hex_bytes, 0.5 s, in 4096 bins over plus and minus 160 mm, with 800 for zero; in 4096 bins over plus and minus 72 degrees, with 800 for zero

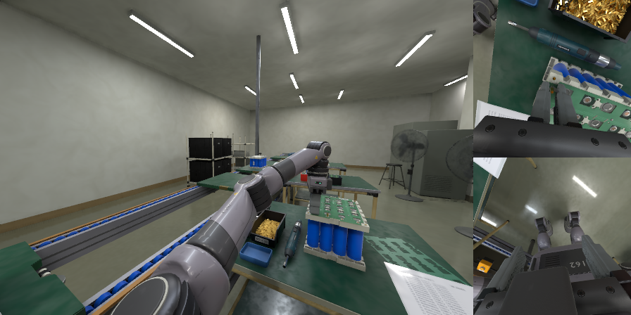R 263 48 11, 0 100 0, 30 0 -95, 94. L 275 241 537, -1 100 0, 33 0 94, 12. Camera 407, 0 11 99, 100 0 0

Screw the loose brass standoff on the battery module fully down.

8008008008008008000007FE7FB806800800800F4F
